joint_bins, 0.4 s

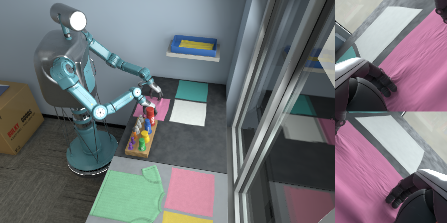R joints 33 12 -42 85 0 -77 53, 524 -122 17, -7 2 -100, 97 -21 -8, 41, tips 15 18 124, 21 73 125, 4 74 125. L joints 45 6 -44 64 21 -59 17, 575 56 17, -8 2 -100, -93 35 8, 41, tips 15 -18 125, 21 -73 125, 4 -74 125. Torso joints 328. Base. Camera 529 -1372 1193, 7 73 -68, 100 -8 2

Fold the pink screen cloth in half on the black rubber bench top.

131 127 129 121 130 131 126 116 128 128 128 128 129 129 128 129 128 133 124 128 117 130 132 125 118 128 128 128 128 126 128 128 127 128 128 128 128 128
